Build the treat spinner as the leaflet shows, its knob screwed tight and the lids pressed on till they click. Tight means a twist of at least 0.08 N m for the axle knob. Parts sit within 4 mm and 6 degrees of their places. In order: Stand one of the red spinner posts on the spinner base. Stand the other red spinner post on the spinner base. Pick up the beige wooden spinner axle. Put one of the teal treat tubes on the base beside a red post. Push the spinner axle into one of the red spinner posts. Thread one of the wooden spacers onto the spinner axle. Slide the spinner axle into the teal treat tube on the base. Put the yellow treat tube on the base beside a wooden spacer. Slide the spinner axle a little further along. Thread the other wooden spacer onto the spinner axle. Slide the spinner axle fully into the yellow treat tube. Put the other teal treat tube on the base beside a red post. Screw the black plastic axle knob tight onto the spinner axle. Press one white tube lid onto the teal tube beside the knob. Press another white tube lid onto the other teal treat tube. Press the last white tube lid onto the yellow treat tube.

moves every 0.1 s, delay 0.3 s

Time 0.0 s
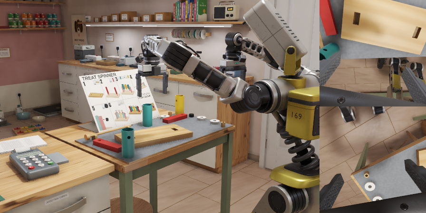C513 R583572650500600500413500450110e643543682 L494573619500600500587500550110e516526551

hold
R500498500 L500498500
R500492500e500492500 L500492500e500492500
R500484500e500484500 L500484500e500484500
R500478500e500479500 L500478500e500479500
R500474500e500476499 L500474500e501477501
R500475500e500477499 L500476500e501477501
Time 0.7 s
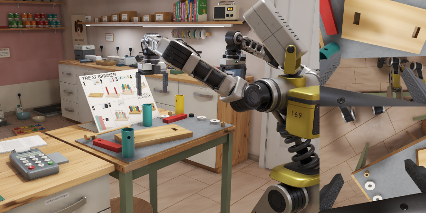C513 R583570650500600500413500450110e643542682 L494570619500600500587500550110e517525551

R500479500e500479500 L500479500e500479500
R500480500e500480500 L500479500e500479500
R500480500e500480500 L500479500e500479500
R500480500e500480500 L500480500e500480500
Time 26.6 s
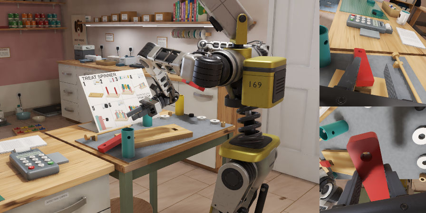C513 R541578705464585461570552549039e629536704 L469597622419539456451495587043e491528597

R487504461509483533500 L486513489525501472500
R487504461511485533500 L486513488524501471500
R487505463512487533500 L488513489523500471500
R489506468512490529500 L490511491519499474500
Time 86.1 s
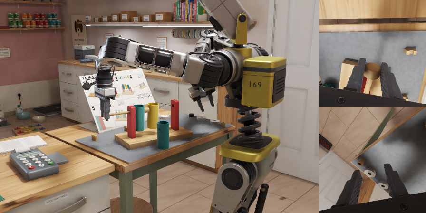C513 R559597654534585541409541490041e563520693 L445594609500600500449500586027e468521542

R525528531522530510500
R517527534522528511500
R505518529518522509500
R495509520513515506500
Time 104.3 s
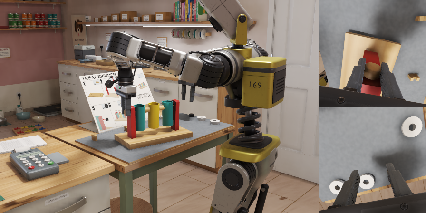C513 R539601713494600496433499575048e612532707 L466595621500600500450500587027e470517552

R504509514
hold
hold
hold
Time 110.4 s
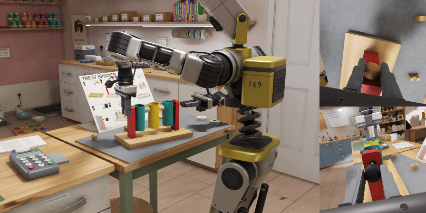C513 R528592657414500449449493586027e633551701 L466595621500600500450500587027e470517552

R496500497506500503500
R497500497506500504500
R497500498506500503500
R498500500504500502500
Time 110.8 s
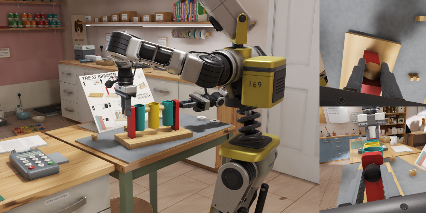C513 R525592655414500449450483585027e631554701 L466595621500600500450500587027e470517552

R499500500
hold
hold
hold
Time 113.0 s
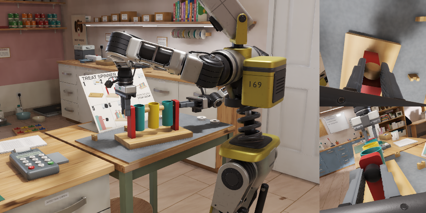C513 R522592653414500449450517585027e632560699 L466595620500600500450500587027e470517552

R499500500450499472500
R500500499450499472500
R500500499450500472500e493494504
R499500499450500472500
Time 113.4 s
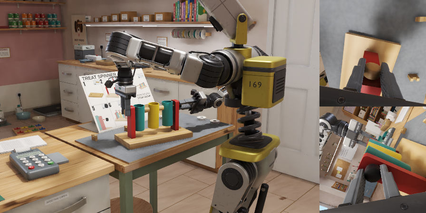C513 R522592653414499449472584546027e631559700 L466595620500600500450500587027e470517552

R499500500451499472500
R499500500450499472500
R499500500450500472500
R499500499451499472500
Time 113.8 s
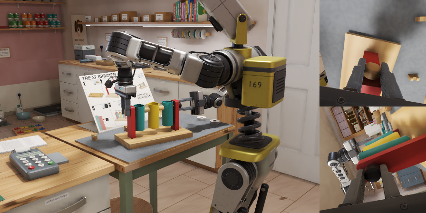C513 R522592653414499450512596476027e629556702 L466595620500600500450500587027e470517552

R499500499451499472500
R499500500451499472500
R499500499450500472500e494495503
R499500499450500472500
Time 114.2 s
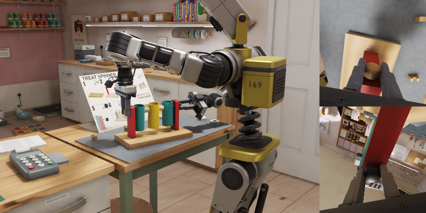C513 R522592653413499450544544422027e627555702 L466595620499600500450500587027e470517552

R499500499451499472500
R499500499451499472500
R499501499451499472500
R499500499450500472500e494494503
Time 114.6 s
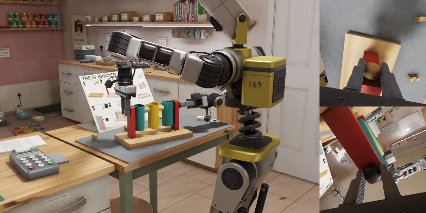C513 R522592653413499451546463419027e626553703 L466595620499600500450500587027e470517552

R499500500450500472500
R499500499451500473500
R499500499451500473500
R499500499450499472500e492495503
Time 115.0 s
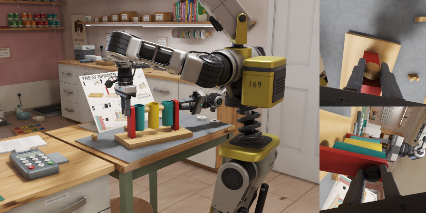C513 R522592653413500450517406470027e624551704 L466595620499600500450500587027e470517552

R499500500450499472500
R499500500451500472500
R500500499451500472500
R500500499454500474500
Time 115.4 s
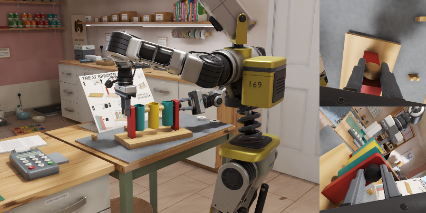C513 R522592653414500450476411540027e622548705 L466595620500600500450500587027e470517552

R499500499471500484500
R499500499489500494500
hold
hold
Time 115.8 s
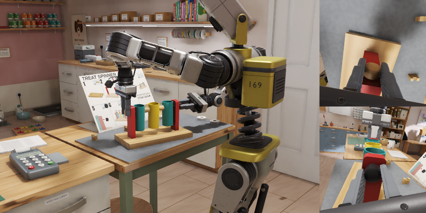C513 R522592653414500450452469582027e620547706 L466595620499600500450500587027e470517552

R499500500500500501510
R499500500504500503500
R500500500520500512500
R501500500538500521500
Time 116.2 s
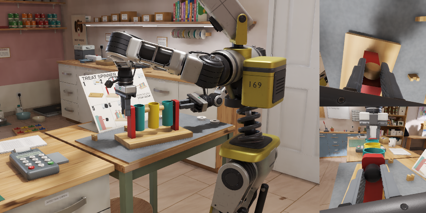C513 R522592653414500450451474583027e620546706 L466595620499600500450500587027e470517552

R500500500546500526500
R500500500548500527500
R500500501548500527500
R500500500548500527500
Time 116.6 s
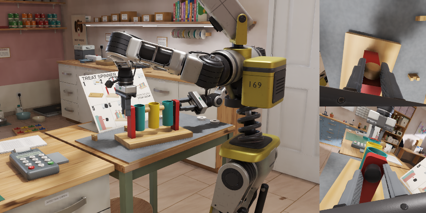C513 R522592653414500450461436567037e621548706 L466595621500600500450500587027e470517552

R500500500548500527500
R500500500547501527500
R500500500547500527500e503504498
R500500500548500527500
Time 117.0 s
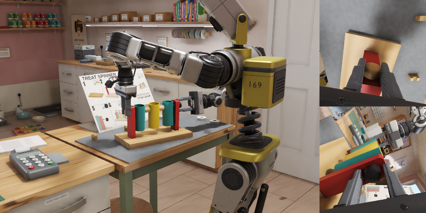C513 R522592653414500449497400506037e623550705 L466595621500600500450500587027e470517552

R500500500548500527500
R501500500548501527500
R500500500548501527500e503502499
R500500500548500527500
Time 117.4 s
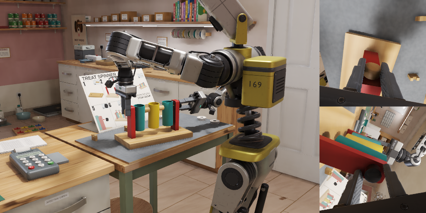C513 R522592653414500450534426442037e625552704 L466595621500600500450500587027e470517552

R500500500548500527500
R500501500547500527500
R500500500547500527500
R500499500548501527500
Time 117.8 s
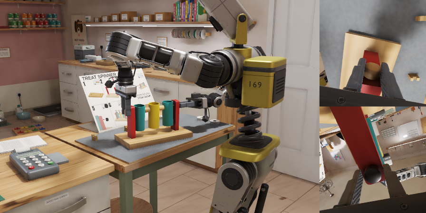C513 R522592653414500450550498414037e626554703 L466595621500600500450500587027e470517552

R501500500548501527500
R500500500548500527500
R500500500548500527500e502502499
R500500499544501525500
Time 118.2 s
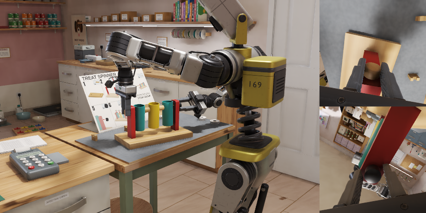C513 R522592653413499450535571439037e628556702 L466595621500600500450500587027e470517552

R500500500528501516500
R500500500
hold
R500500500500500500496
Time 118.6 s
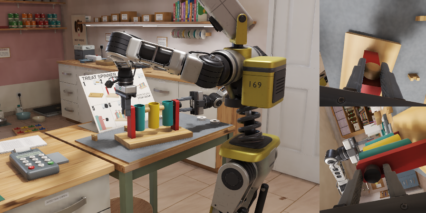C513 R522592653413499450501600497037e630558701 L466595621500600500450500587027e470517552

hold
R500500500500500500496
hold
R500500500500500500496
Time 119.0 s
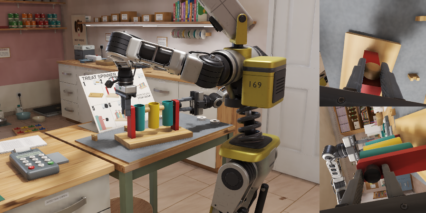C513 R522592653413499450499600501033e630558701 L466595621500600500450500587027e470517552

hold
R500500500500500500496
hold
R500500500496500498500
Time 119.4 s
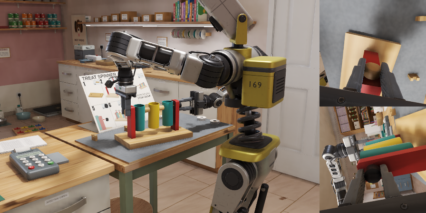C513 R522592653413499450498600501027e630558701 L466595621500600500450500587027e470517552

R500500500480500489500
R500500500463499479500
R500500500454499474500
R500500500452500473500
R500500500452500473500
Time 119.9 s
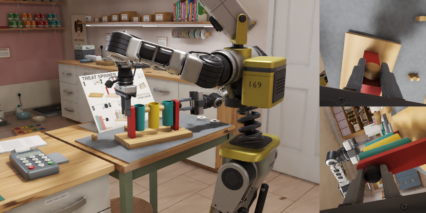C513 R522592653413499450510598482027e630558701 L466595621500600500450500587027e470517552

R500500500452499473500
R500500500452499473500e494493504
R500500499453500473500
R500500499453500473500
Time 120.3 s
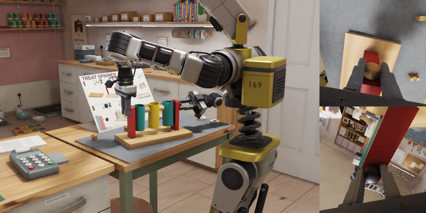C513 R522592653413500450542553426027e628556702 L466595621500600500450500587027e470517552

R500500500452500473500
R500500500452499473500
R500500500452499474500
R500500500452500474500
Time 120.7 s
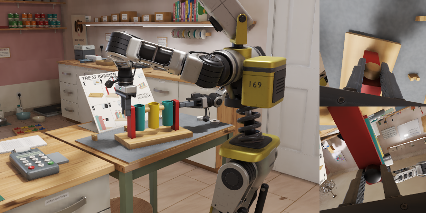C513 R522592653413500450548475416027e627554703 L466595621500600500450500587027e470517552

R500500500452500473500e494494503
R500500500452499473500
R500500500452499473500
R500500499452500473500
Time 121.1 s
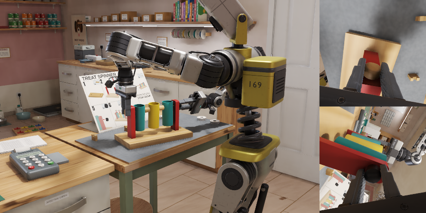C513 R522592653413500450525413458027e625552704 L466595621500600500450500587027e470517552

R500500499452500473500
R500500500453500473500
R500501500453499474500e493494503
R500500500452500474500
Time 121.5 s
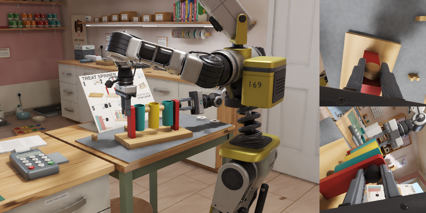C513 R522592653414500450485405526027e623550705 L466595621500600500450500587027e470517552

R500500500455500475500
R500500500472500484500
R500501500489500494500
hold
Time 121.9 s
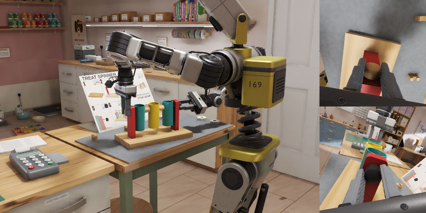C513 R522592653414499450455455577027e620548706 L466595621500600500450500587027e470517552

hold
R501501500501500499510
R501501501504500501500
R501500501520500511500
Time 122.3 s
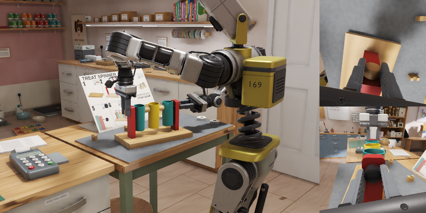C513 R522592653414499450452474583027e620547706 L466595621500600500450500587027e470517552

R500500500538500521500
R500500500546500526500e503503499
R500499500548500527500
R500499500548501527500
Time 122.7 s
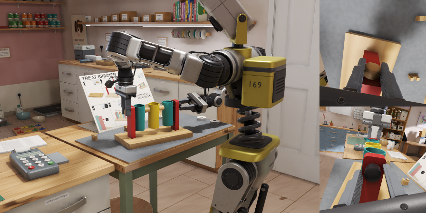C513 R522592653414500450455453576037e621548706 L466595621500600500450500587027e470517552

R501500500548501527500
R501500500548500527500
R500500500548500527500
R500500500547500527500e501503499
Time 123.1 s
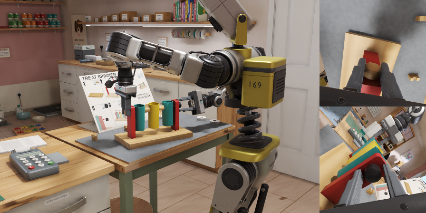C513 R522592653413500450487404524037e623549705 L466595621500600500450500587027e470517552

R500500500547500527500
R500500500548500527500
R500501500548501527500
R500500500548501527500
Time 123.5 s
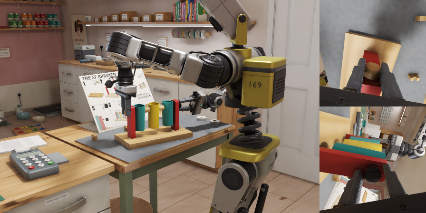C513 R522592653413499450526414456037e625552704 L466595621500600500450500587027e470517552

R500500500548501527500
R500500500548500526500
R500500500548500526500
R500499500547500527500e502501499
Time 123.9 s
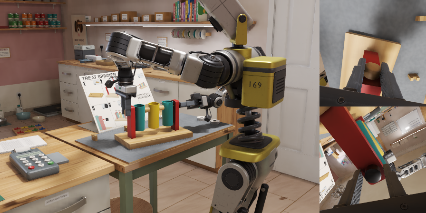C513 R522592653413499450549478416037e626554703 L466595621500600500450500587027e470517552

R500500500547500527500
R500500500548500527500
R501501500548501527500
R501500500547501527500
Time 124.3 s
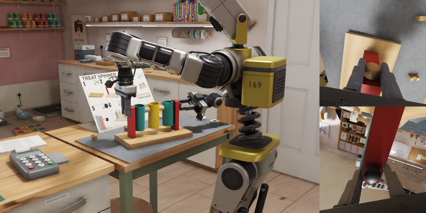C513 R522592653414499449542555428037e628555702 L466595621499600500450500587027e470517552

R500500499544500525500
R500499499528500516500
R500500500510500506500
hold
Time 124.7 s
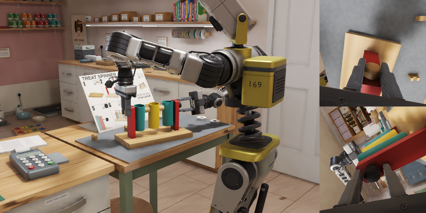C513 R522592653414499450509598484037e629557701 L466595621500600500450500587027e470517552

R500500500500500500496
hold
R500500500500500500496
hold
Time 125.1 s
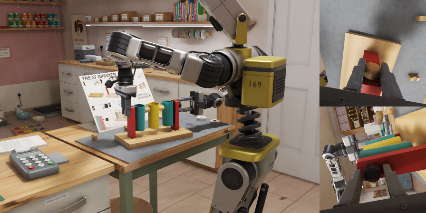C513 R522592653414499449499600500037e630558700 L466595621500600500450500587027e470517552

R500500500500500500496
hold
R500500500500500500496
hold
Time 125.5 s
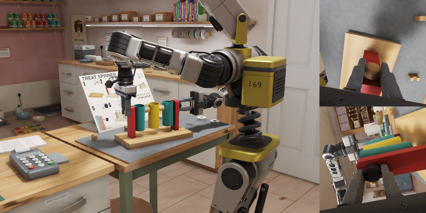C513 R522592653414499449498600501027e630558700 L466595621500600500450500587027e470517552

R500500500497500498500
R500500500480500489500
R500500500462500479500e495494504
R500500500454500474500
R500501500453499473500
R500501500453499473500
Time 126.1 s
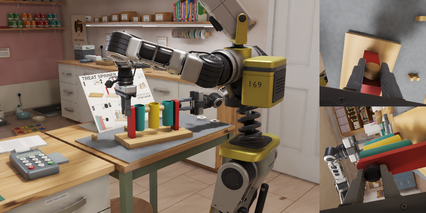C513 R522592653414499449505599489027e630558701 L466595621500600500450500587027e470517552

R500501500452500473500
R500501500452500473500
R500501500452499473500
R500501500453499473500
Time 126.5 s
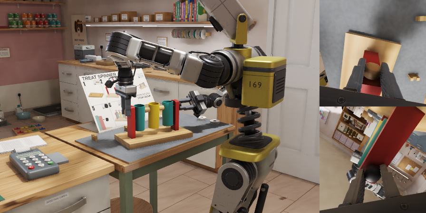C513 R522592653414499450539561431027e628555702 L466595621500600500450500587027e470517552

R500501500453499472500e495493503
R500501500452499472500
R500501500452500473500
R500501499452500473500
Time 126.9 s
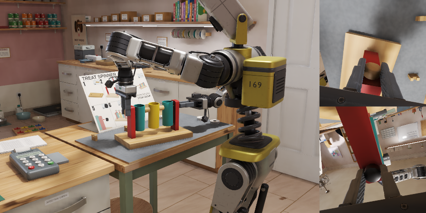C513 R522592653413498450549485414027e627554703 L466595621500600500450500587027e470517552

R500501499452499473500
R500501500452499473500
R500501500452500473500e493494503
R500501499452500473500
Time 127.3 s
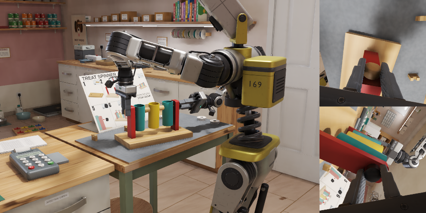C513 R522592653413499451529418451027e625552704 L466595621500600500450500587027e470517552

R500500499453499473500
R500500500452499473500
R500500500452500473500
R500500500453500473500
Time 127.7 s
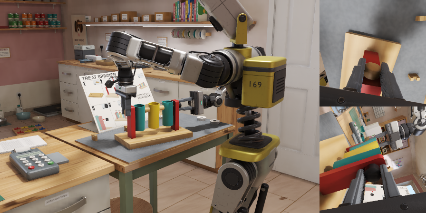C513 R522592653413500450490402518027e623550705 L466595621500600500450500587027e470517552

R500500499456500475500e493493503
R500500500472500484500
R500500500489500494500
hold
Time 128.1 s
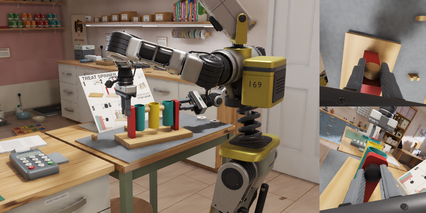C513 R522592653414500450457447573027e621548705 L466595621500600500450500587027e470517552

hold
hold
hold
R500500500500500501510
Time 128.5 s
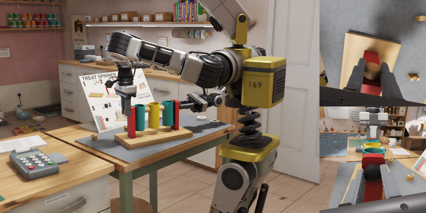C513 R522592653414500450451474583027e620547706 L466595621500600500450500587027e470517552

R499500499503500503500
R499500499520500512500
R500499500537500521500
R501500501546500526500
R500500500548500527500
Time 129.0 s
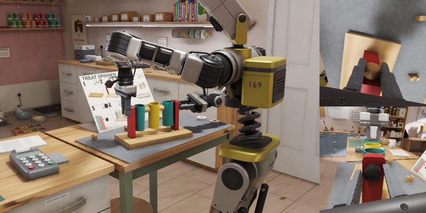C513 R522592653414499450452468582037e619547706 L466595621500600500450500587027e470517552

R500500500548501527500
R500500500547501527500
R500500500547500527500e503502499
R500500500548500527500
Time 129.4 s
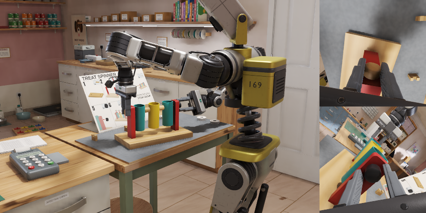C513 R522592653414499449477411539037e622549705 L466595621500600500450500587027e470517552

R500500500548500527500
R501500500548501527500
R500500500548501527500
R500500499548500527500
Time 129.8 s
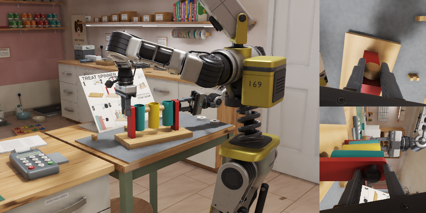C513 R522592653414499449517406472037e623551704 L466595621500600500450500587027e470517552

R500500500547500526500
R500500500547501526500e502502499
R500500500548501527500
R500500500548500527500
